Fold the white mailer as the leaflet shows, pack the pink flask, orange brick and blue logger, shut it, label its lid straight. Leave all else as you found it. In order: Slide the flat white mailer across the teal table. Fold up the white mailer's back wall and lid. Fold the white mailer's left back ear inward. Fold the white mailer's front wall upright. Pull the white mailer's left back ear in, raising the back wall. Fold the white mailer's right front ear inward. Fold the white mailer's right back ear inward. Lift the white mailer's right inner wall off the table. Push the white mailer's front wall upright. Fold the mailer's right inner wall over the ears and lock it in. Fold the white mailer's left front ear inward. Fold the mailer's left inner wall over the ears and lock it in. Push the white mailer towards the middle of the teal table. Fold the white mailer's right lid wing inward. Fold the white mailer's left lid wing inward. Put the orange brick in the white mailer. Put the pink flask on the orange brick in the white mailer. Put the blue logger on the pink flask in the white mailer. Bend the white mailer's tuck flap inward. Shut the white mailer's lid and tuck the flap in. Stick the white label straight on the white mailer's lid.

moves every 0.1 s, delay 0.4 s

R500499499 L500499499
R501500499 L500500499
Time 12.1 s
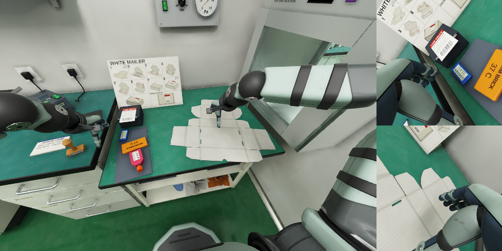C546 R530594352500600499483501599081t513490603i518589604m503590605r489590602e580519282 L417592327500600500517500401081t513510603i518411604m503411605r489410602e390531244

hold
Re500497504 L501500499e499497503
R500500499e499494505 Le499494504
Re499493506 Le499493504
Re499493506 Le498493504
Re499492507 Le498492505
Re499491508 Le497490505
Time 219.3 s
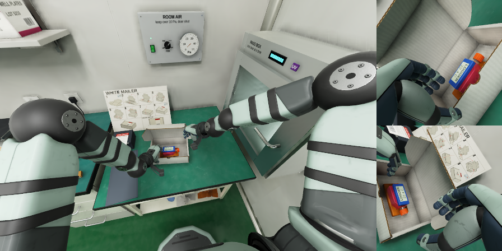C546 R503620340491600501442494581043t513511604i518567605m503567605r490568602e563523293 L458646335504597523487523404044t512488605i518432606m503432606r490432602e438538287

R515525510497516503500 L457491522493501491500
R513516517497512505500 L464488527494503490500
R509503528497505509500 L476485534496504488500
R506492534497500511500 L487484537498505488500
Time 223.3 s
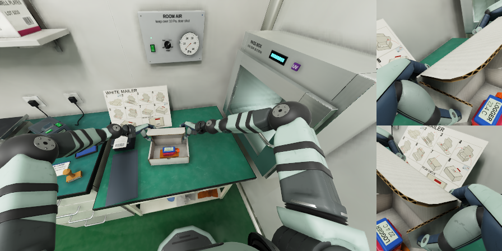C546 R491637363443581487457484589045t512511605i518568605m503567605r490568602e568556311 L450636361559581496469517406045t512490605i518432606m503432606r490432602e409561286

R509512490507500503500t500506499i500496500m500497500r500496500 L494510489507500497500t500498500m500501499
Rt499512499i500493500m500495500r500497500 Li499503500
Rt499507500i500495500m500496500r500499500 Lt500497500m500502499
Rt500505500i500495500m500495499r500498500 Lt500497501m500502500
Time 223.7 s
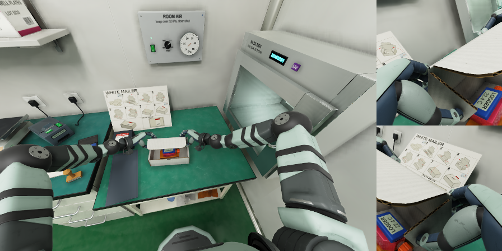C546 R494643356435576501459464584047t513510605i518570605m503569605r490568602e574565311 L448643354563577511471536411047t514490604i518431605m503431606r490432602e403567283

Rm500496499r500499500 Lt499497501i500503500m500502500
Rt502503499
Rt502501500i500497500m500497500 L500499498t499497500m500502500
Rt502500500i500498500m500498500 L500498498t500497500
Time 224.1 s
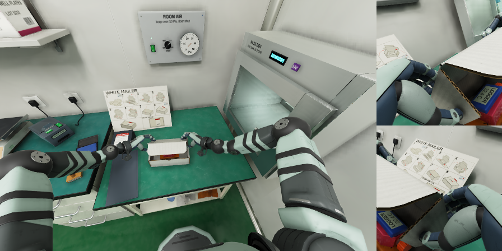C546 R495645355434575505460460582040t512516604i518568606m504568606r490567602e577569310 L447645352565575514472541413046t514490604i517432605m503432605r490432602e401571281

Rt502499500i500499500 Lt500497500
hold
Rt501499500 L501499498i500501501
Rt501499500i499500499
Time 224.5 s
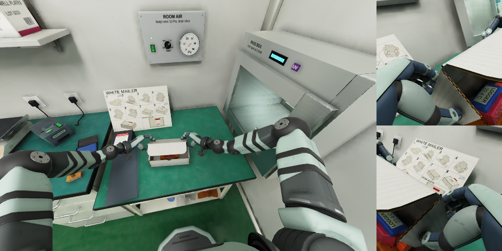C546 R495645355434575505460460582040t512515604i518568606m504568605r490567602e577569310 L447645352565575514472540413044t513489605i518433605m503432605r490432602e401571281

Lt501498500
R502501499t501499500m499499500 L500499499t502501500i500498500m500498500r500497500
R503500499 L499499498t502506500i500493500m500493500r500494500
R505500499 L499499497500499501500t502511499i500488499m500488499r500491500
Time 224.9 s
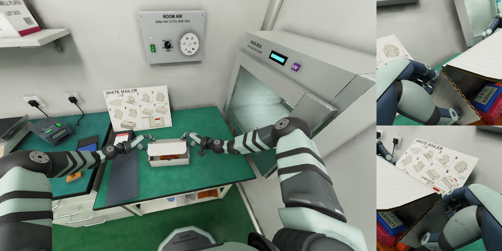C546 R495645355434575505460460582042t512514604i518568606m504568605r490567602e577569310 L447645352565575514472540413043t512489605i518433606m503433605r490432602e401570281

R506500500500499500500 L498499497501499502500t502515499i500488499m500488500r500490500
R506500500 L499499496503499504500t501513499i500493499m500493500
R505500499500499500500 L501500495506500508500t501510499i500497500
R504500498 L504501495508501512500t499501500
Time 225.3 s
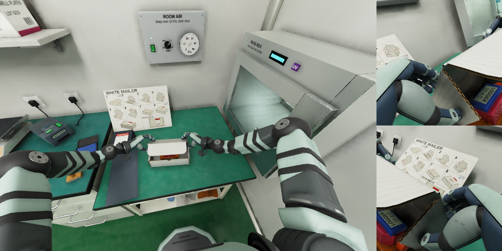C546 R496645355434575504460460582043t512513604i517568605m503568606r490567602e577569310 L447645352565575514472540413050t512491605i518429606m503429605r490428602e401570281

R503501498 L506502495509501514500t499497501
R501501497 L506503494510501514500t499496501
R501502497 L505504495510501513500
L504505495508501509500
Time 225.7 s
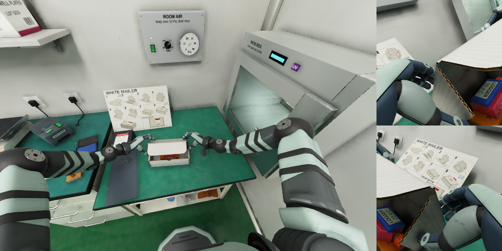C546 R498645355434575504459460582044t512513604i517569605m503569606r490566602e578569310 L446645350558580519468543415074t514506604i518419605m503420605r490420602e401568281

R501501498 L504506496507501505500
L502507496505500501500i501503500
R502499499500500499500 L501506497503500499500
R506497500499502497500 L501506497502500499500i501504501
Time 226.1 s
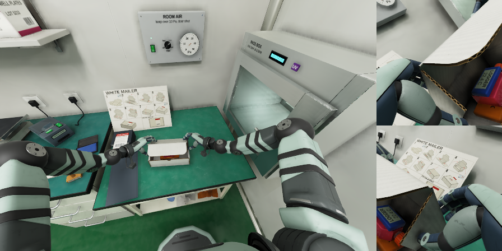C546 R498646354434575504459460582044t513513604i517569605m503569606r490566602e579570310 L448647349542586530459547422071t513503605i517418605m503420605r490419602e404563282

R511493502499504494500
R515491503500505491500t500499500r500502500 L501507499i501505501
R517490503500506487500i500499501 L501507499499501500500i501506501
R517492501499508485500 Li501506501
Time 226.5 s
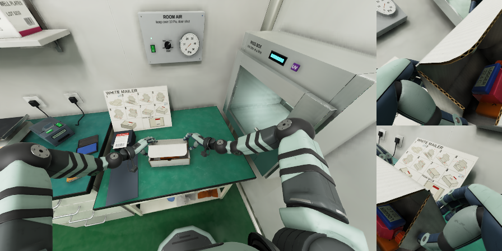C546 R499646354435576504458460582044t513513604i517568605m503569606r490566602e579570310 L448648349540584536458552426071t513502605i517417605m503420605r490419602e404565283

R514495497498508484500t500499500
R510497487498506485500 L501507498500500500500t499500500i501507501
R507497475497504486500
R504497464495503488500 L502507499499500500500i501508501
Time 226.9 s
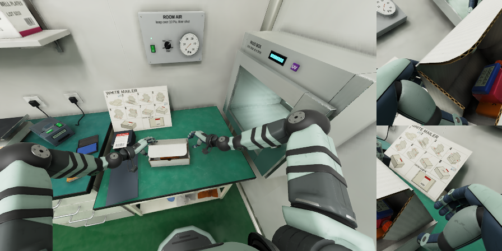C546 R506643356448585508460467586043t513512604i517568605m503567606r490568602e580560308 L448648349540584536457552426071t513502605i517417605m503420605r490419602e403565283

R502496455494502489500
R500497451493501489500 Lt498500499
R498497450493500490500 L501507498499500500500
R495498451491500491500 Li501507501
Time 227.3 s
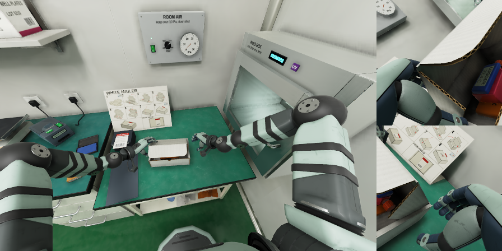C546 R511642348468594508461479590043t513511604i517567606m503567605r490568602e577548306 L448648349540585536457551426071t513502605i518418605m503420605r490419602e404565283

R493498451489499491500 Lt499500500
R494499462490499493500
R497499483 Lt499500501i500506501
hold
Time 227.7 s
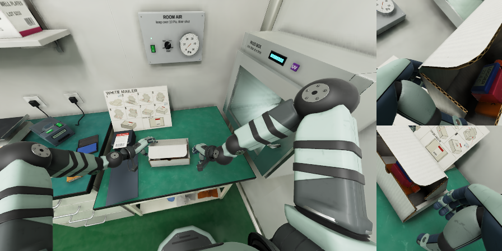C546 R511640327483598499461494592043t513511604i517567606m503567605r490568602e569536302 L448648349540585534457550425070t513502604i518419605m503420605r490419602e404565284

R501500500
Li500505501
hold
R496500499 Li500504501
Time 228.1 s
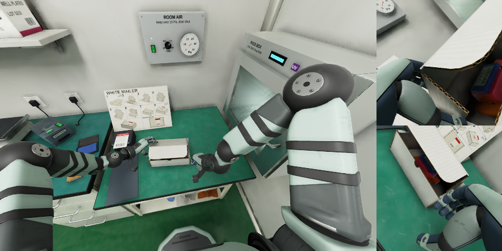C546 R509640315491599488460507591043t513511604i517567606m503567605r490568602e558529300 L448648350540585535457550425069t513502604i518420605m503420605r490419602e405565284

R490502498 L501507499499501501500
R480504497502501501500
R468505497504501502500 L501507499498501501500i500504501
R459507497505501502500 L501508499
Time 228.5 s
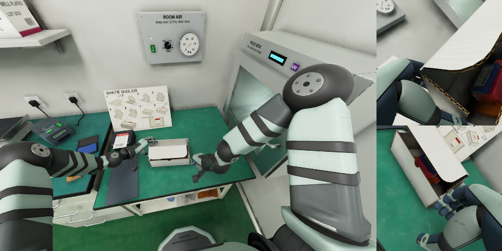C546 R509640315490599488460507591043t513511604i517567606m503567605r490568602e557529300 L448648349540585534457550425069t513502605i518420606m503420605r490419602e404564284

R454508498506501502500 L501508499498501501500
R455508499505501503500 L502508499497501501500
R459506502505501503500e464517497 Lt499498500i500501500m500501500r500502500
R468506505504501502500e481520505 Lt500494500i500503500m500502500r500505500
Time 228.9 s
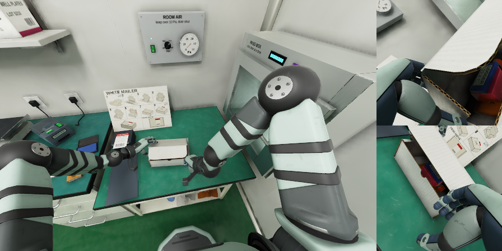C546 R498642314489599492461503592043t513511604i517567606m503567605r490568602e545530300 L448648349539586532456548425069t513502605i518420606m503420605r490419602e405564284

R479507508503500502500e492519508 L502507500499500501500i500503500
R489508510503500502500e495516507 Lm500503500r500504500
R495511510505500502500e496517508 Lm500502500
R498512510506500502500e501521512 Lt499500500i500503500m500501500
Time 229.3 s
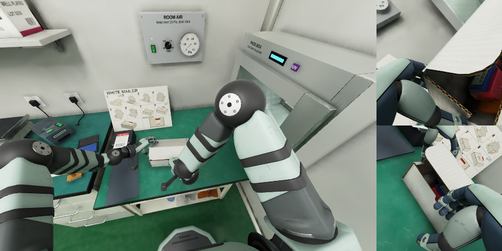C546 R480645315486599500462495592043t513511604i517567606m503567605r490568602e525535298 L449649350538587530455546424068t513500605i518419606m503420605r490420602e406563285

R500512511505500502500e504521512 Lt500501500
R500511512505500502500r500503500e503518509 Lt500503500i500502501
R500510513505500502500m500501500r500504500e499514505 Li500502501m501500500
R500508514505500502500r499504500 Lt499503500i500502501
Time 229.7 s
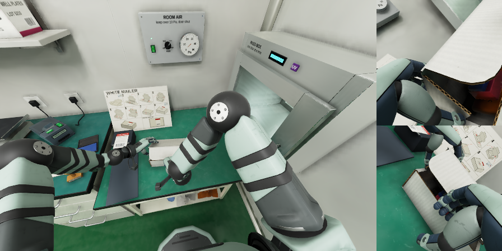C546 R475649318483598505462488592043t513511604i517567606m503567605r490566602e521543301 L449649350538587530454546424064t513496605i518418605m503422605r490425602e406563285

R500506515505500502500r499505500 L502506498498501501500t499504500
R501504514505500502500 L502506498497502502500
R501501512505500503500e506508505 L503507499494503503500i500502500
R501501508506500503500r499505500e508511507 L505509500491505505500
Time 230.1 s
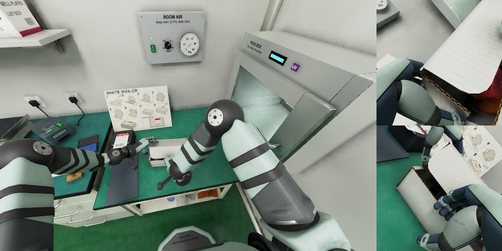C546 R474654324480597513463481591043t513511604i517567606m503567605r490566602e522550305 L449649350538587530454546424065t513497605i517417605m504421605r490425602e406563285

R502501503507500503500e505513506 L506510500488507508500m500501501
R502501498507500503500r499506500 L506511499485507510500
R502501494507500503500 L505512499484506511500
R501501494505500502500r500505500 L504511499487504509500
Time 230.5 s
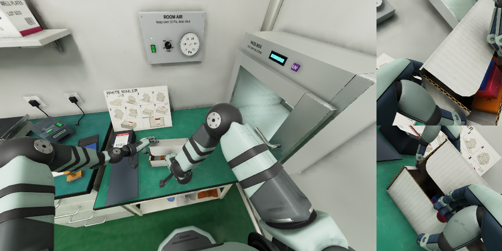C546 R474656329477595520464473589044t513511604i517567606m503568605r490566602e523554307 L449649350536590525451542423067t513498605i517416605m504420605r490425602e408562285

R501500497 Lm500503500
Lt500500499i501502501r500494500
Lt500498500i500503501
Rr500506500 Lt500497500
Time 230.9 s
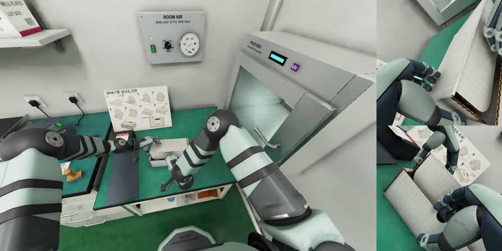C546 R474657328473592529465463586044t513511604i517567606m503568605r489568602e523560309 L450651351526596506440521423069t513499605i517418605m503418605r490425602e415557288

R500498499500500499500 L501506497497500502500t500499501
R501496498500502498500 L501506497496499502500m500503501
R503492499498504495500e511506505 L501506498495498503500t500501500i501502500
R504486501495506493500 L501506498494497504500t500499500i500503501
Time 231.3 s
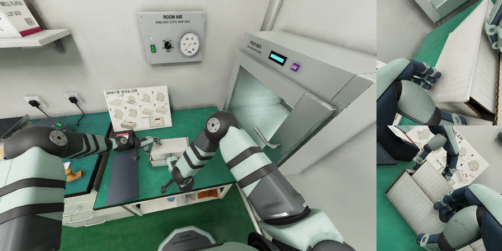C546 R474657328473591530465462586044t513511604i517567606m503568605r489567602e523562309 L450652351524597504439518423070t513500605i517418605m503417604r490421602e416557289

R504484505492506492500r499503500 L500506499493498505500t501495500i500505501m500504501
R502486513489504492500r499502500 L500507499492498505500t501493500i500505501m499505501
R500493516487502494500r499501501 L500506499493499505500t500495500m499505501
R499501516488500496500 L500507498494499504500t500507499i500499499m499502501
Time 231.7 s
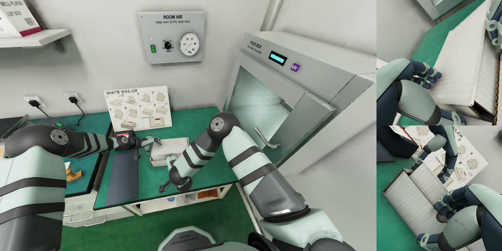C546 R475655327479593529467465588044t513511604i517567606m503568605r490570602e526564310 L451652351522597502440515421068t512499605i518419605m504418604r490419602e418556289

R498508510490499497500r500498500 L500505499496499502500t500509499m499502501
R499512504493499498500r501497499 L499505498t500510499m499502501
R500510500496500499500 L499504498497500501500
Lt500501500m498502501
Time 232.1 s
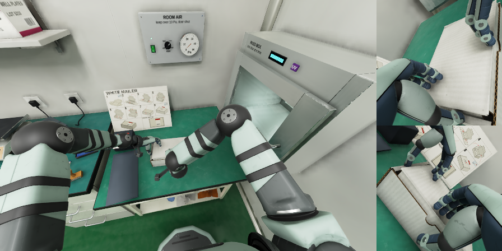C546 R475651332490598515469483594044t513511604i517567606m503568605r489571603e531558311 L451653350517598495441506419061t513494605i518423606m504418605r490419602e421554290

Rm501500500 Lt500498500m498503501
L501499499500500500500
hold
hold
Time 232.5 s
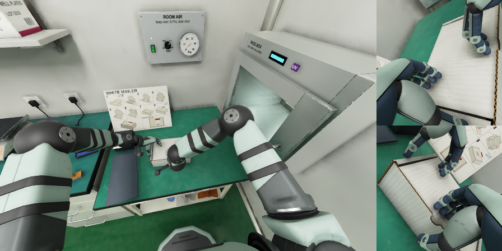C546 R475655333493600506468492595044t513511604i517567606m503568605r490569602e533559311 L451653350516598492441503419073t513504604i518420605m504418605r490419602e422554290

hold
hold
R501500499 L500501499
R500502499499500500500 L499501499499499501500
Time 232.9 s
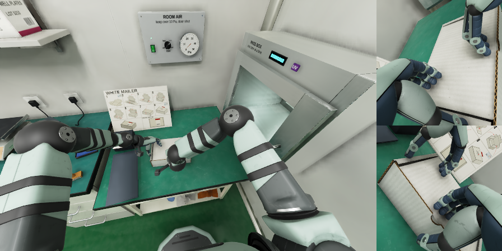C546 R475655333492600506469492595044t513511604i517567606m504568605r490568602e533559311 L451653350516598493441504420070t513502604i518420605m503420606r490419602e422554290

R500503500499500499500 L499502499
R500504500499500499500 L499503499
Rm499500500
hold
L499503499498499501500
Rm500501501 Lm500501499
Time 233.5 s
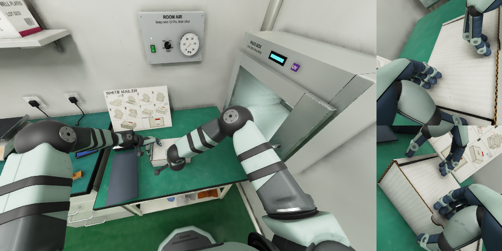C546 R475655334493600506468493595043t513511604i517567606m504567605r490568602e533560311 L451653351515599492441503419070t513502604i518420605m503420606r490419602e422554290

Lm500502500
L500503499499500500500m499502500
R501502498i501501499m500502502 L499501499
R501499498 L499499498
R501495497500500500500 L498496498
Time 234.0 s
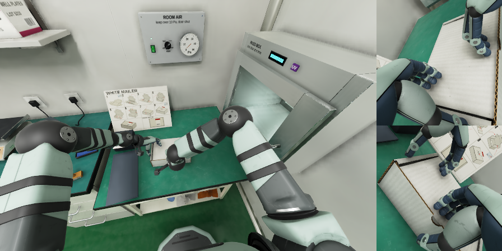C546 R475655334493600506468492595043t513511604i517567606m503567604r490568602e532560312 L450653351515599492441503419070t513502604i518420605m504419605r490419602e422554291

R501491497501500501500m500502501 L498493498
R501487497502500501500i500500501m500500499 L498489499m500500501
R501486497502500501500 L498488498m501499500
R501491497m500499499 L500492498
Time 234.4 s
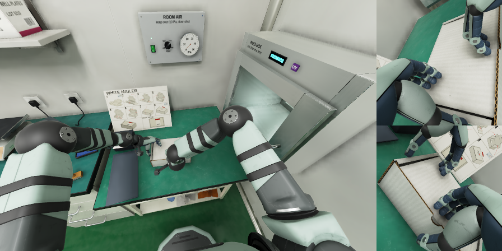C546 R475655334493600505468493595044t513511604i518568605m503567605r490568602e533559311 L450653350515598492441502419070t513502604i518420605m503419605r490419602e422554290

R501496498
Lm500499500
hold
hold
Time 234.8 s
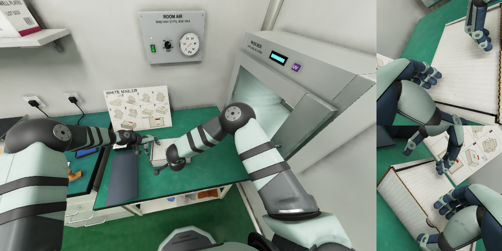C546 R475651333492599508469490594044t513511604i518568605m503568605r490568602e533556310 L449650350515598491441502419069t513502604i518420605m503420606r490419602e422551289

hold
hold
R502499498
hold
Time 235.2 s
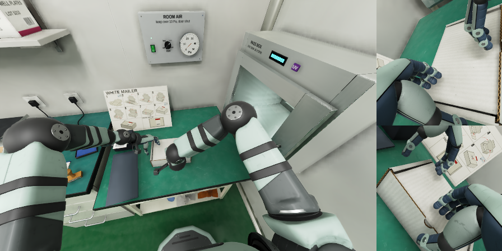C546 R475650333492599508469490594044t513511604i518568606m503568605r490568602e533555310 L449649350515598491441502419070t513502604i518420605m504420605r490419602e422551289

hold
hold
R503499501500499500500 L498498499502498500500t500496500i500505500m500503500r500503500
R507497504500497500500 L495497499505496500500t500492500i500509500m500507500r500506500
R512495508499495500500 L491495500508493500500t500489500i500512500m500510500r500509500
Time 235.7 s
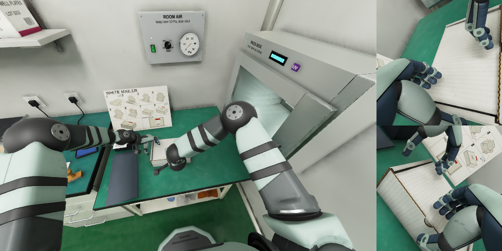C546 R475650332492599508468490594044t513511604i518568606m503568605r490568602e534555310 L449649350515598491441502419070t513502604i518420605m503419605r490419602e422551289

R516493512499494499500 L487493500511491499500t500489500i500512500m500511500r500511500
R519492514499493499500 L484492501513489499500t500488500i500511500m500511500r500511500
R519492515498492500500 L482492501514488499500t500489500i500511500m500511500r500512500
R520492515498492500500 L483492501515488499500t500490500i500504500m500510500r500510500
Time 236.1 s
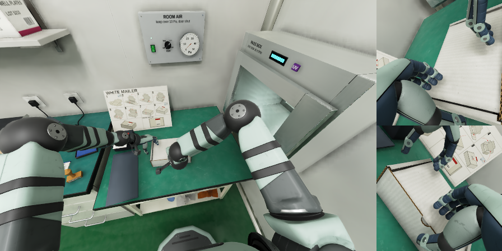C546 R477649334492599507466491593044t513511604i518568606m503568605r490568602e536555310 L448649350516599497445506417060t513497604i518426605m504424605r490423602e421550288

R520491516499492499500 L483492501515488499500t500498500i500504500m500505500r500505500
R520491516499492499500e529499498 L483493501514488499500t500497500m500504500r500503500
R520492515498492499500 L483493501514488499500t500498499m500501499
R520492515498493500500 L484493502515488499500t501487497i500507499m500504499
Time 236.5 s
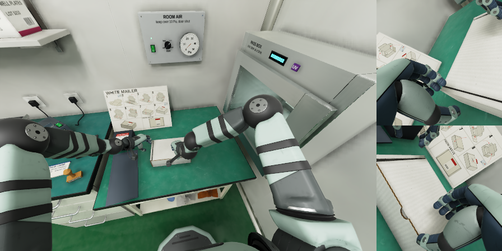C546 R483646339492600504457493590044t513511604i518568606m503568605r490568602e548551311 L441646351516598515457521412036t513485604i518438605m504436605r490435602e415547285

R520491515498493500500 L483493502515488499500t500499500i500501500m500501500
R520492515498492499500 L484493502514488498500t500495499i500502500m500502500
R519492515499492499500 L484493501515488498500t499505502i500497501m500499501
R519492515499492499500 L484493501515488499500
